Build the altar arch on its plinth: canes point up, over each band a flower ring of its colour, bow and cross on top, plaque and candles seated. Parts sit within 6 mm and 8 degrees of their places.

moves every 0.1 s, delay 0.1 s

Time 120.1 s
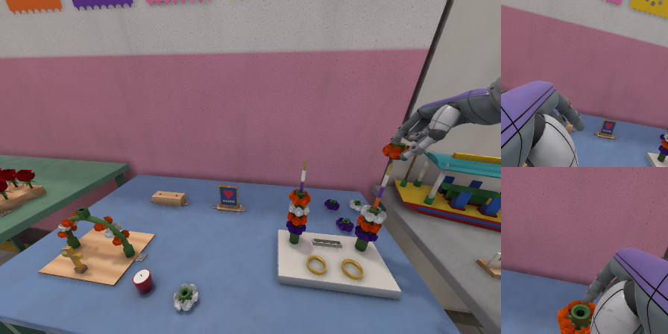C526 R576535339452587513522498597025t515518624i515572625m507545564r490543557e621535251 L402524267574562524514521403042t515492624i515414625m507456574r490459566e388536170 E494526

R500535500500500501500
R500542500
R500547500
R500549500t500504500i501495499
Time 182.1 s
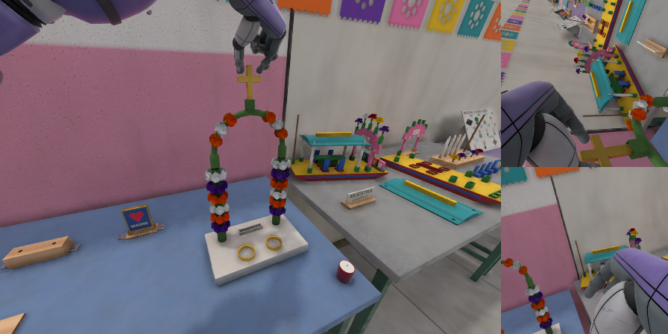C526 R585520284429562532524479595042t515508624i515585625m507544574r490540566e616544188 L500496356475572565407501463019t515477625i515431626m506456569r490459562e438499282 E494526

Lm500501504r500501503
Lm500500502
Lr500500501
Lm500500501
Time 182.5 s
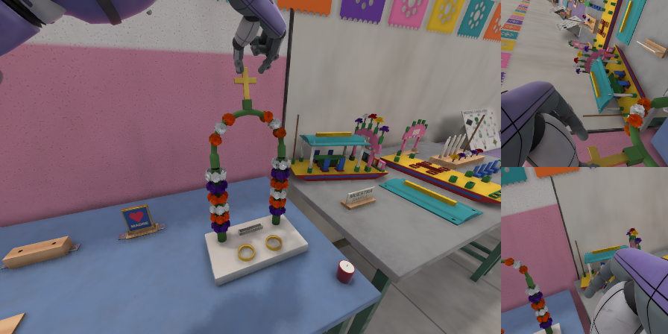C526 R585520284429562532524479595042t515508624i515585625m507544574r490540566e616544188 L500496356475572565407501463019t515477625i515429626m506457573r490460565e438499282 E494526

hold
hold
L502494495
L504487488
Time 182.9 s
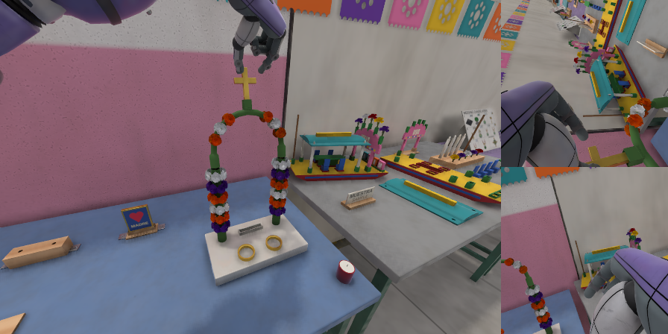C526 R585520284429562532524479595042t515508624i515585625m507544574r490540566e616544188 L500495355475572564407501463019t515477625i515429626m506457574r490460566e438498282 E494526

L505489485501500500500t500501500
L504500488502501500500
L499518498503502500500
L494534508504502500500e476519505
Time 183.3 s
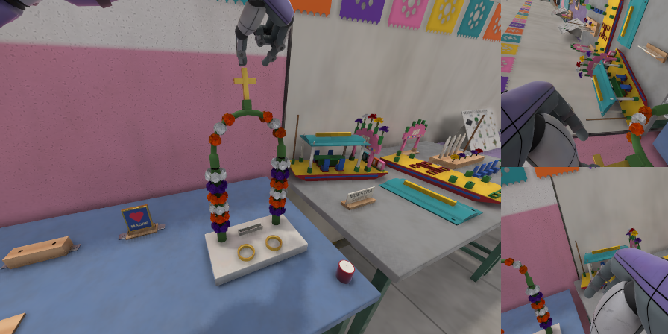C526 R585520284429562532524479595042t515508624i515585625m507544574r490540566e616544188 L501495351476570567407502464019t515477625i515429626m506457574r490460566e435499281 E494526

L493536510504502500500
L495529507503502500500
L498517504
L499506502
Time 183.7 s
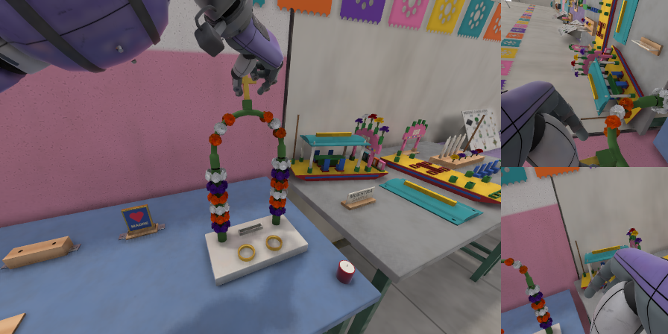C526 R585520284429562532524479595042t515508624i515585625m507544574r490540566e616544188 L499507354477567571406504466019t515477625i515429626m506457574r490460566e428506283 E494526

hold
hold
L498505506500500501500
L497511512t500496500i500505500
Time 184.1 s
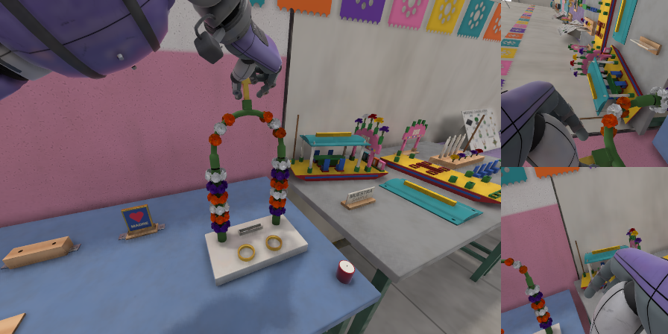C526 R585520284429562532524479595042t515508624i515585625m507544574r490540566e616544188 L499509355477567571406503466019t515477625i515429626m506457574r490460566e428507284 E494526

L496513513t500494500i500508500
L496511512
L497506507t500495500i501508500
Lt500495500i501508500
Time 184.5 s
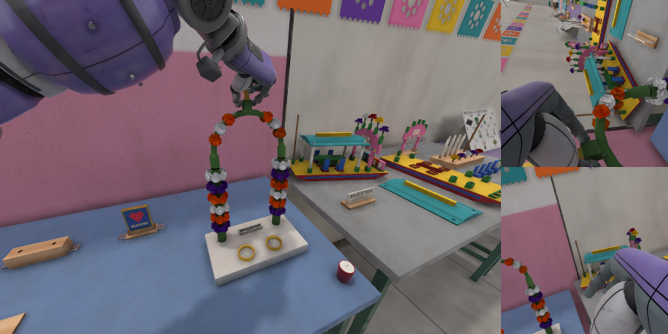C526 R585520284429562532524479595042t515508624i515585625m507544574r490540566e616544188 L497513360477567571406503467009t515471625i515437626m506457574r490460566e428510285 E494526

Lt500495500i501508500
L500500500t500498499i501505498
Lt500493498i501508497m500500499r500500499
Lt501488496i502511495m500500497r500500497
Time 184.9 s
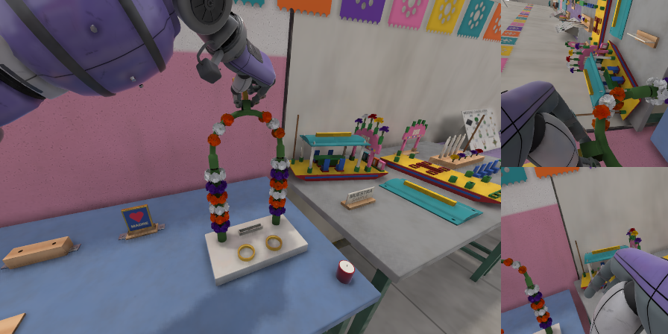C526 R585520284429562532524479595042t515508624i515585625m507544574r490540566e616544188 L497513360477567571406503466007t515471625i516441626m506457574r490460566e428510285 E494526

hold
Lt501488497i502511497m500500497r500500497
Lt501489497m500500497r500500497
Li502512496m500500497
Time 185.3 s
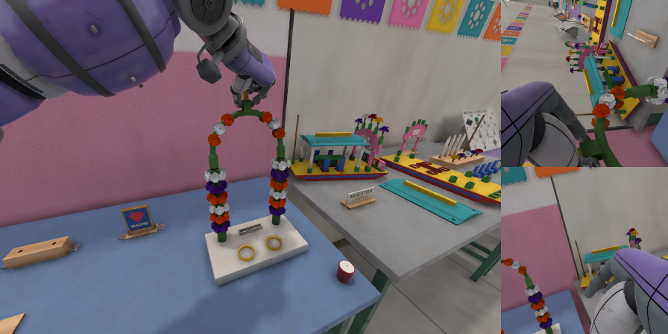C526 R585520284429562532524479595042t515508624i515585625m507544574r490540566e616544188 L497513360477567571406503466006t515470624i516441626m506457570r490460562e428510285 E494526

L501499497502500501500m500500497r500499497
L502498494504500502500
L503497494505500502500m500500497r500499497
L503498494505501502500
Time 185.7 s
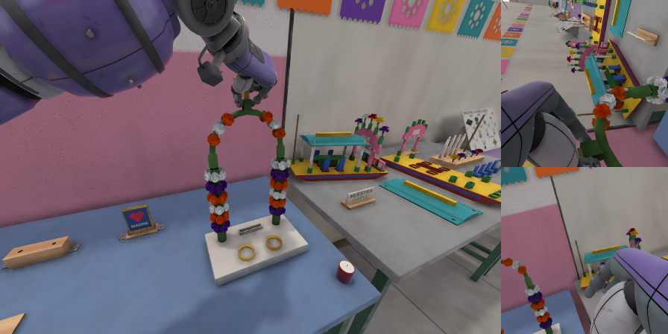C526 R585520284429562532524479595042t515508624i515585625m507544574r490540566e616544188 L498512358476563574406503467006t516470624i517441626m506457567r490459559e427510284 E494526

L503499494505501502500m500500497r500499498
L503499495504501502500
L503499495504500502500
L503500495504500501500m500499498r500499499
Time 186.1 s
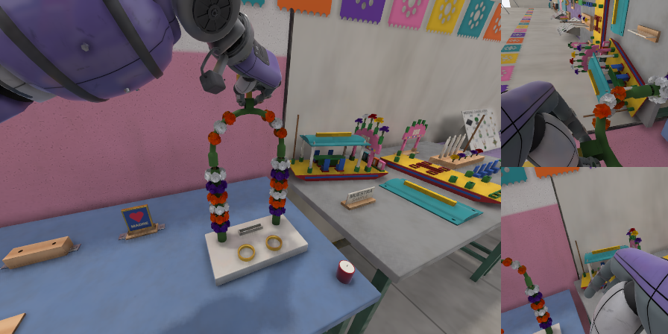C526 R585520284429562532524479595042t515508624i515585625m507544574r490540566e616544188 L499512356475557578405502468006t516470624i517441626m507457564r490458557e426509284 E494526

L502501496504502501500
L501502497503503501500
hold
hold
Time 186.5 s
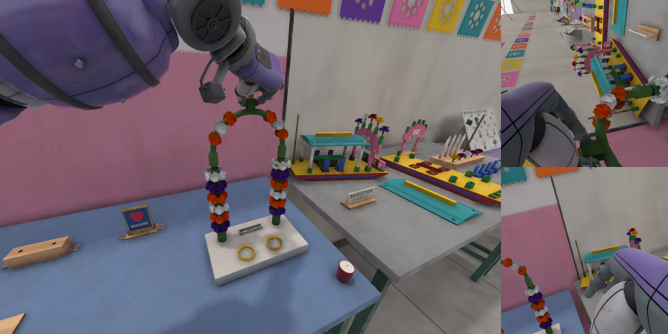C526 R585520284429562532524479595042t515508624i515585625m507544574r490540566e616544188 L500512355476553581404502470007t516470624i517441626m507456563r490457556e424510283 E494526

hold
hold
hold
L499501501500500499500
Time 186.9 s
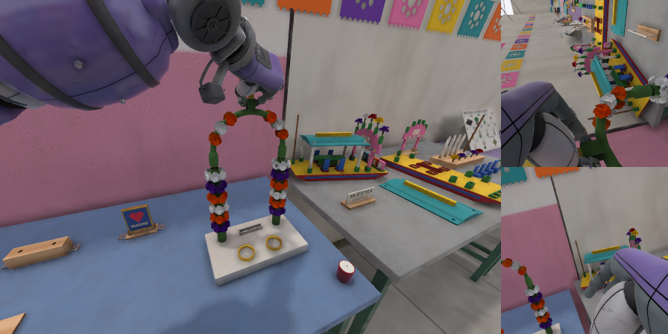C526 R585520284429562532524479595042t515508624i515585625m507544574r490540566e616544188 L500512355476553581405502470007t516470624i517441626m507456563r490457556e424510283 E494526

hold
L499501500
L500501500
hold
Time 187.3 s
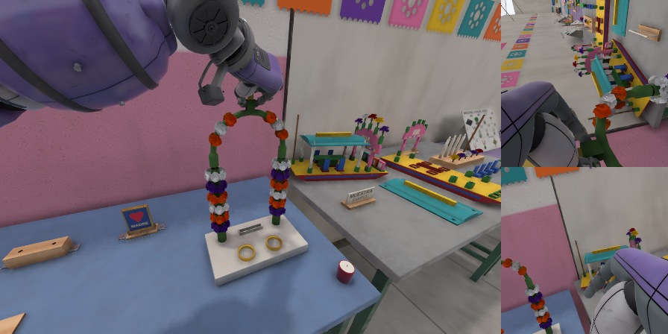C526 R585520284429562532524479595042t515508624i515585625m507544574r490540566e616544188 L500512355477553581405503470007t516470624i517441626m507456563r490457556e423511284 E494526

hold
Lt501492498i500508498
Lt500497499i500503499
Lt500501500i500499500
Lt500501500
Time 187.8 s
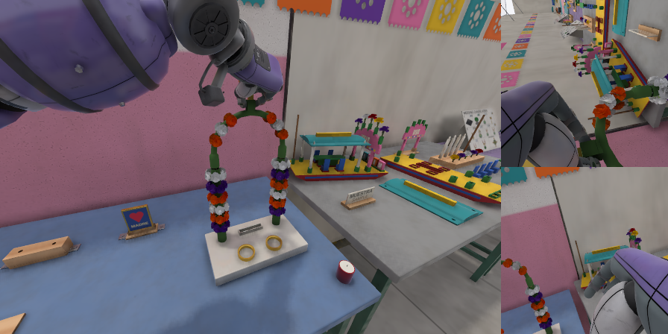C526 R585520284429562532524479595042t515508624i515585625m507544574r490540566e616544188 L500512355477553581405503470008t516471624i516440626m507456562r490457556e423511284 E494526

Lt500502500i500498500
Lt500502500i500498500
Lt500506500i500493500m500500502r500501502
Lt500510500i500488500r500501505
Li499489499m500500507r500503506
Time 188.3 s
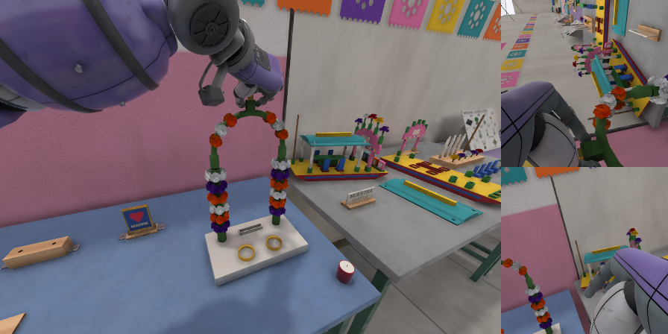C526 R585520284429562532524479595042t515508624i515585625m507544574r490540566e616544188 L500512355477553581405503470018t516477625i516433626m507456564r490458558e423511284 E494526

Lt500504500m500499507r500502506
Lm500500506r500501505
Lm500501505
Lr500500502
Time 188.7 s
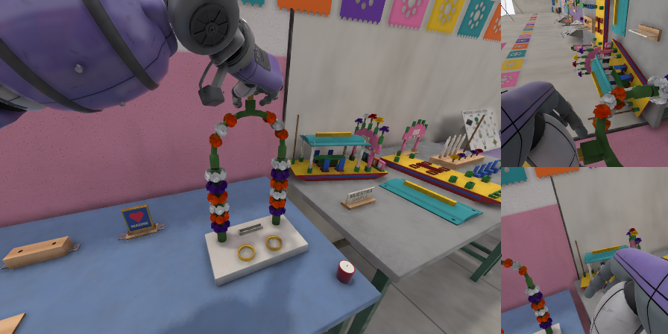C526 R585520284429562532524479595042t515508624i515585625m507544574r490540566e616544188 L500512355477553581405503470026t515481625i515426625m507456572r490460565e423511284 E494526

hold
Lm500500501
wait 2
L503493489e499492496
L505486478499499499500t500497500i500502500e499486493
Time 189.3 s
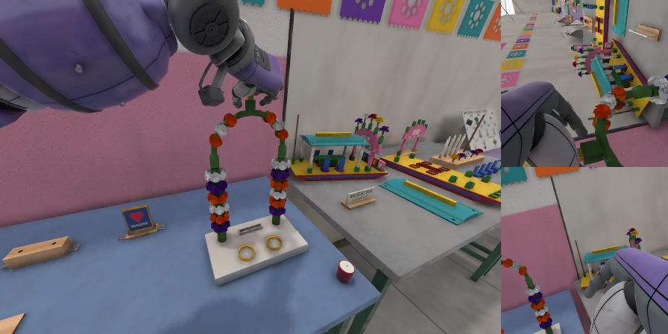C526 R585520284429563532524479595042t515508624i515585625m507544574r490540566e616544188 L500511353477553581405503470025t515481625i515426625m507457574r490460566e423510283 E494526

L497484473498496497500t500494500i500504500
L486489476497491494500
L475497484496487492500t499495500i499504500
L469503492496485491500t499496500i499504500
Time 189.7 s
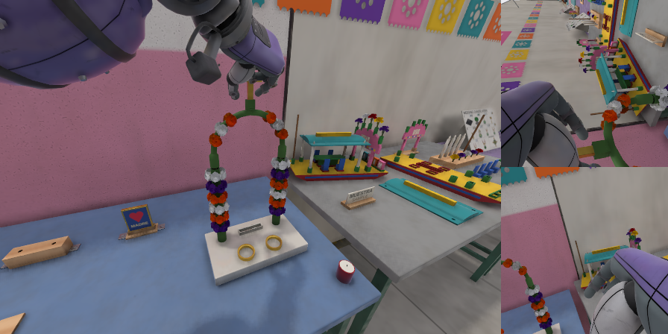C526 R585519284429562532524479595042t515508624i515585625m507544574r490540566e616544188 L495507343472559576409510459017t515475625i515430625m507457574r490460566e419506279 E494526

L467509497496484490500i500504500
L466513498495484490500t500497499
L466515500495484490500t501493498i501507498m500500498r500500498e483507493
L466518502495484490500t500499500i500501500m499500500r500500501e482508492
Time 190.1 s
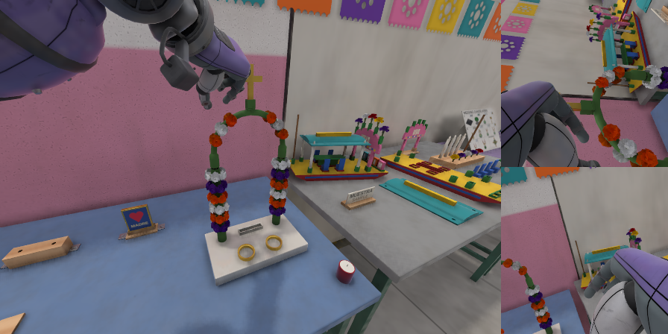C526 R585520284429562532524479595042t515508624i515585625m507544574r490540566e616544188 L480512342465568564424519438010t515471624i515435625m507457574r490460565e411509276 E494526

L466521503496484490500t500496499i500504499m500500499r501500500e483511493
L465524505496484490500t501494499i501506499m500500497r500499497e482515493
L466525506495485491500t500502501i500499501m500500501r500500501e484516494
L465528507495484490500i499496501e484516493
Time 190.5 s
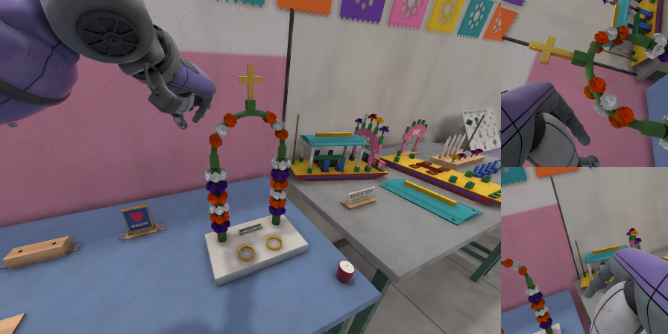C526 R585520284429562532525479595042t515508624i515585625m507544574r490540566e616544188 L464523343462578550444524421003t516466623i516439624m506457571r490459564e403515273 E494526

L465530508495484490500t499506501m500500502
L465531509496484491500m500500501
L466532510496484491500
L465535511495484490500
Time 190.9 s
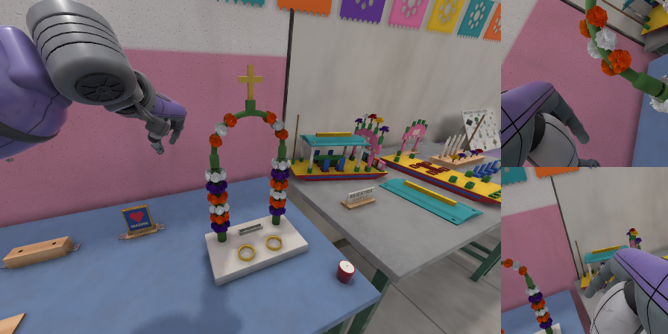C526 R585520284429562532524479595042t515508624i515585625m507544574r490540566e616544188 L449537347464586535469525408012t515472624i515434625m506457574r490460566e397523270 E494526

L465536512496485490500
L464538512496484490500e489518492
L465538513496484490500e492516494
Re499497498 L465539514496484490500e493516494
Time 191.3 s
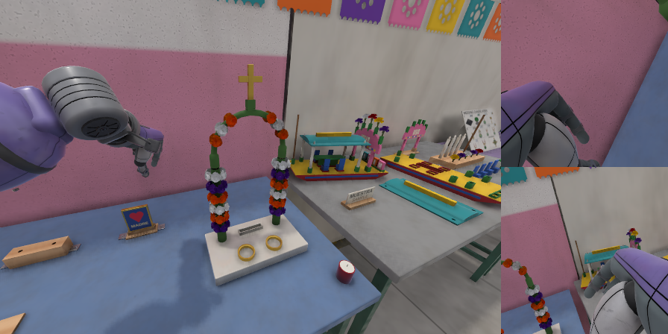C526 R585519283429563532524479595042t515508624i515585625m507544574r490540566e616544188 L434553352471593522496521402012t515472624i515434625m506457574r490460566e393531267 E494526

L465541514496485490500e496516497
L466541514496486491500
L466543514496485491500
L467541515496485491500
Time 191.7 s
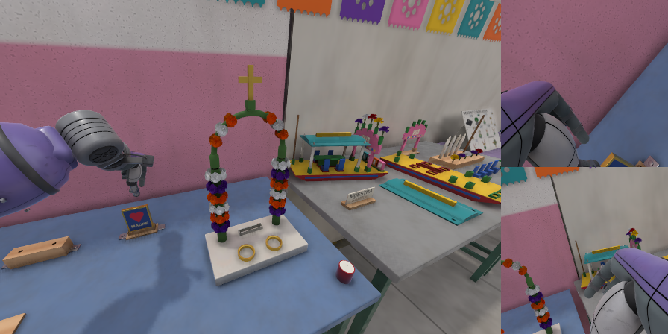C526 R585520284429562532524479595042t515508624i515585625m507544574r490540566e615544187 L419572358482598510521513403012t515472624i515434625m506457574r490460566e392539266 E494526

L472534513497488493500
L481524509498492495500
L491513504499496497500
L497505501
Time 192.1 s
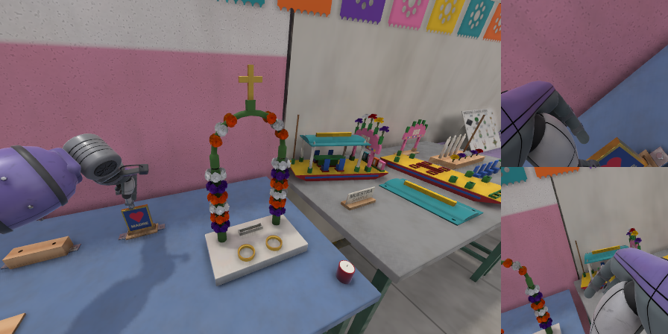C526 R585520284429562532525479595042t515508624i515585625m507544574r490540566e615544187 L410584361490599503535507406012t515472624i515434625m506457574r490460566e393543268 E494526

hold
hold
L500508501
L500516501500499501500t500497500i500502500
L500518501t500495500i500504500e501504501
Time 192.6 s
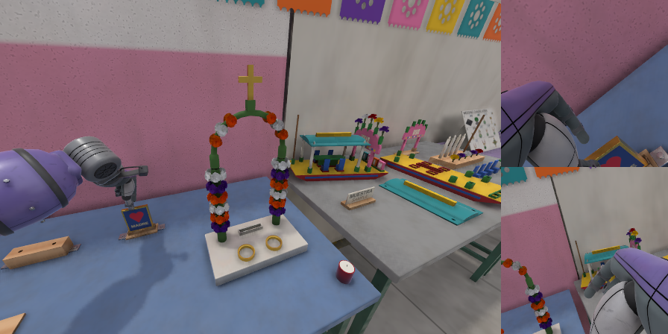C526 R585520284429562532524479595042t515508624i515585625m507544574r490540566e615544187 L410586362489599504535507407012t515472624i515434625m506457574r490460566e393545268 E494526

L499516501e500504499
L499509501t500496500i500504500e500503499
Lt500496500i500504500
Li501504500
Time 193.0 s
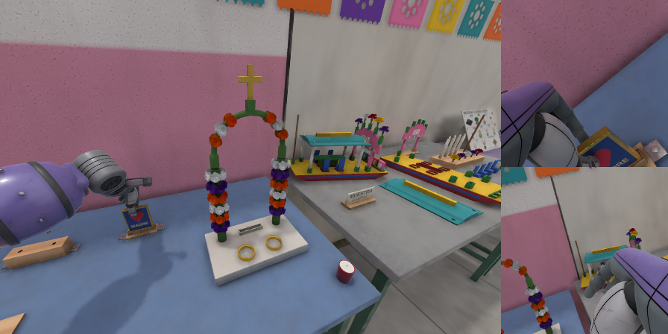C526 R585520284429562532524479595042t515508624i515585625m507544574r490540566e615544187 L410591362489599504535507407004t515467624i515439625m506457574r490460566e393546268 E494526

Lt500496500i501505500
L500500500t500496500i501505500
Lt500499500i500501500
Lt500495498i500505498m500500499r500500499
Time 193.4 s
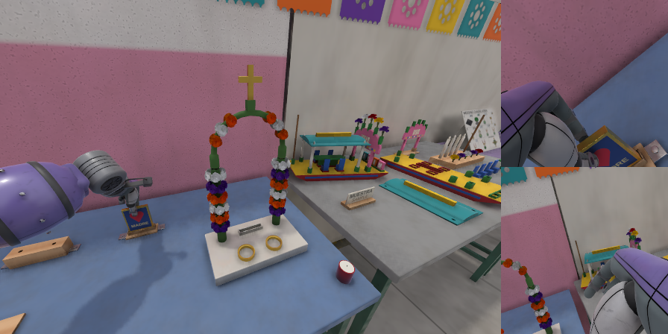C526 R585520284429562532524479595042t515508624i515585625m507544574r490540566e615544187 L410591362489599504535507407000t515464625i516442626m506457574r490460566e393546268 E494526

Lt501491496i501509496m500500497r500500497
L500499500
L500489500t501490497i502509497m500500497r500500497
L502478498m500500497r500500497
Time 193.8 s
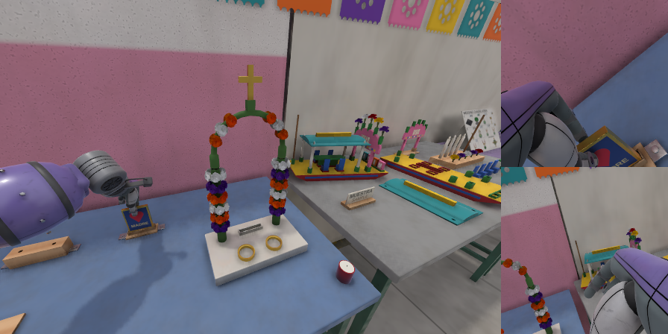C526 R585520284429562532524479595042t515508624i515585625m507544574r490540566e615544187 L410591362489599503536507407000t515464624i516443625m506457571r490460564e393545268 E494526

L513475489m500500497
L525479478i501509497m500500497r500500497
L534484470e495492495
L539489467m500500497r500499497e497493497
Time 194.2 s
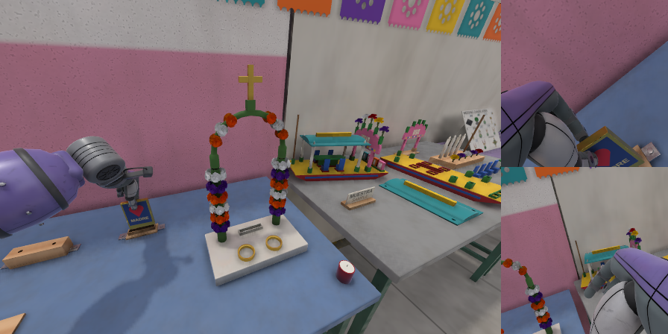C526 R585520284429562532524479595042t515508624i515585625m507544574r490540566e615544187 L417581356489599504536508407000t515463624i516443625m506456568r490460560e391542266 E494526

L542491467e501496501
L544491467e505496506
L546492468499499499500m500500497r500499498e509496511
L547493470e513496515
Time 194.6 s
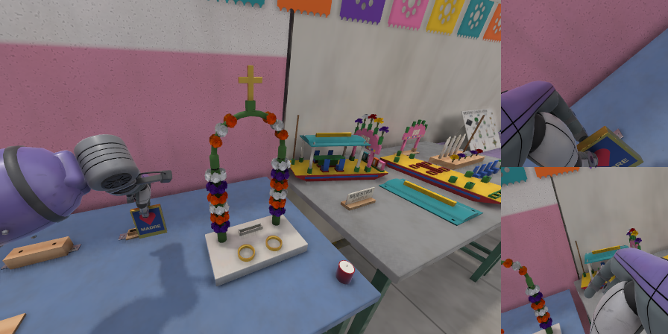C526 R585520284429563532524479595042t515508624i515585625m507544574r490540566e616544187 L436577341489599504536508407000t515463624i516443625m507456565r490459558e393540268 E494526

L549492473e519496520
L550494475m500499499r500499499e525497524
L551495479e530490526
L553495483e537477527
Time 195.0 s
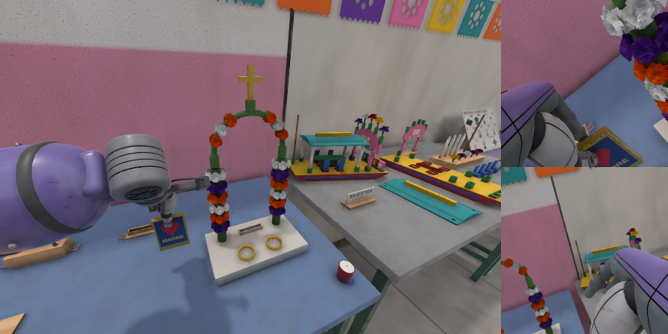C526 R585520284429563532524479595042t515508624i515585625m507544574r490540566e615544187 L457574329489599504536508407000t515463624i516443625m507456563r490458556e403537277 E494526

L555496487e541467525
L554498493e545465522
L554500500e550466518
L552502507e552476515
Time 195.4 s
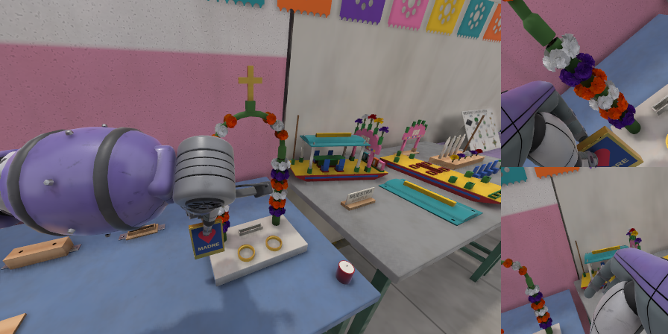C526 R585520284429563532524479595042t515508624i515585625m507544574r490540566e615544187 L480573325489599504536507407000t515463624i516443625m507455563r490457556e423523287 E494526

L549503517e551490513
L544506525
L530508533
L515510539
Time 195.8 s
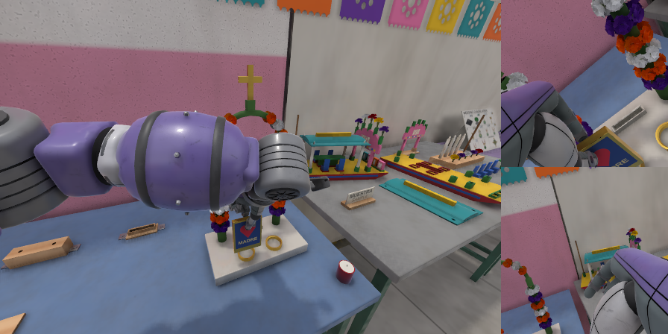C526 R585520284429563532525479595042t515508624i515585625m507544574r490540566e615544187 L501575333489599503537507407000t515463624i516443625m507455563r490457556e443522292 E494526

L501510542
L493510540
L489509534
L488507527501500500500
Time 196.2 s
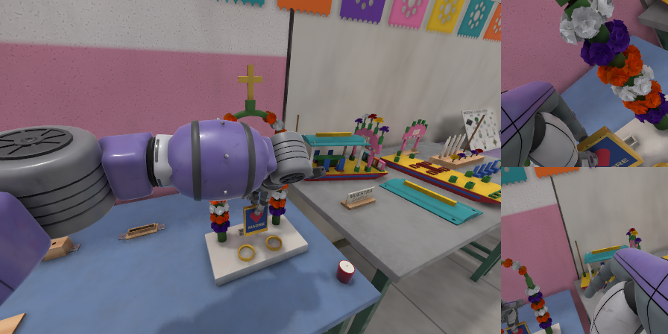C526 R585520284429563532525479595042t515508624i515585625m507544574r490540566e615544187 L502579350489599503537506407000t515463624i516443625m507455563r490457556e447527293 E494526

L492504516
hold
hold
hold
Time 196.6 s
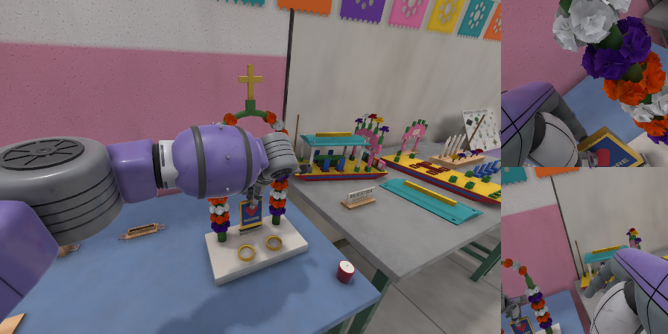C526 R585520284429562532524479595042t515508624i515585625m507544574r490540566e615544187 L499580356489599503537507407000t515463624i516443625m507455563r490457556e448528293 E494526

L499503500501497500500
L498506500502495500500
L499509500
L500510499
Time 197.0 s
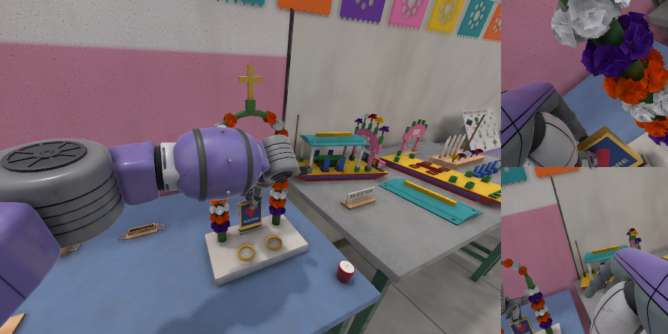C526 R585520284429562532524479595042t515508624i515585625m507544574r490540566e615544187 L499582356489599505541509409000t515463624i516443625m507455563r490457556e448530294 E494526

hold
L500502500
hold
hold
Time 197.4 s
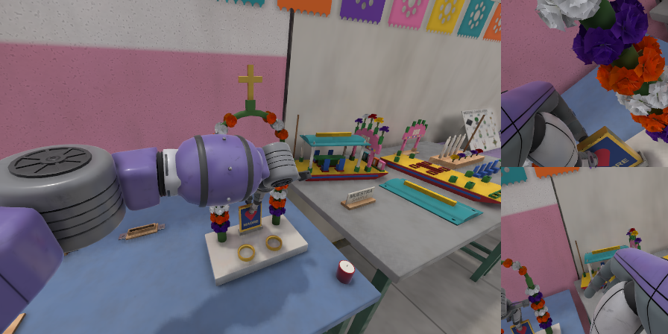C526 R585520284429562532524479595042t515508624i515585625m507544574r490540566e615544187 L499584356489599505541509409000t515463624i516443625m507455563r490457556e448531294 E494526

L500501500
L500502500t502493498i501507498
L500502500t500498499i500502499
L500502500t500501500i500499500
L500501500500499500500t500501500i500499500
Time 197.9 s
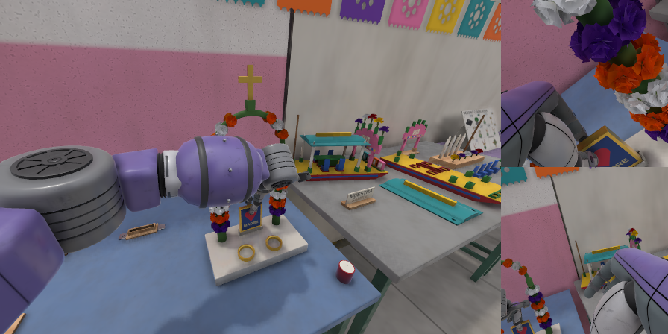C526 R585520284429562532524479595042t515508624i515585625m507544574r490540566e615544187 L499585356489599505541509409000t515464624i516442625m507455563r490457556e448531294 E494526

Lt500502500i500498500
Lt500502500i500498500
Lt500506500i499494500m500500502r500501502
Lt500509500i499491500r500501505
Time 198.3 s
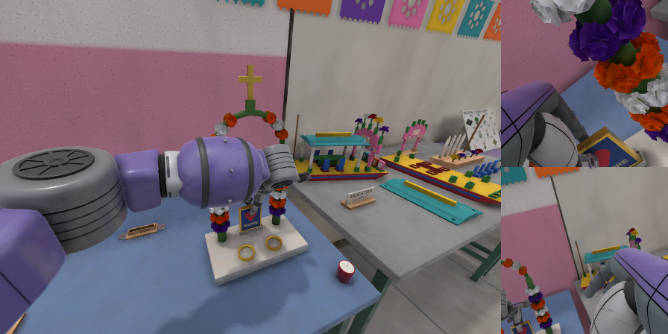C526 R585520284429562532524479595042t515508624i515585625m507544574r490540566e615544187 L499585356489599505541509409004t515466624i516440625m507455563r490457556e448532294 E494526

Lt500508500i499492500m500501507r500501505
Lm500501504r500501506
Rt500501500i500498500 Lm500502505r500501505
R497508505499499498500t500505500i500494500 L500491500t500501500m500501504r500501504
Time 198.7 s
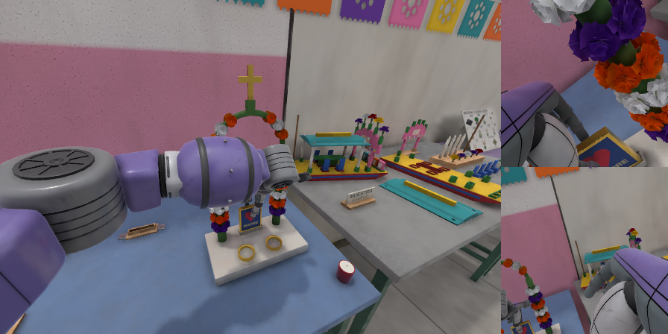C526 R585520284429562532524479595042t515508624i515585625m507544574r490540566e615544187 L499585356489599505541509409016t515475624i515431625m507457568r490459562e448532294 E494526

R493519512498498496500 L500477499
R489529519498497495500t500504500 L504472492r500500501
R487536524497497493500i500498500 L508475481m500499502r500500501e501483498
R486540526497496492500t500499500i500500501 L512480468e497484497
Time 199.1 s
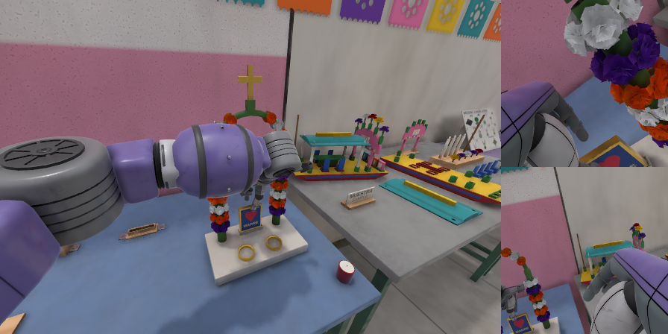C526 R582529290432568528520481596035t515512624i515580625m507544574r490540566e617542191 L500576353489599505542509409016t515475624i515431625m507458572r490460565e448526293 E494526

R485541526497496492500t500501500i500498500 L513487457500501499500e493487497
R485540526497496492500i500501500 L501482459501502497500m499499501
R485542526496496491500 L484468466502502494500
R484543526496496491500i500501500e510491530 L472461473503503493500
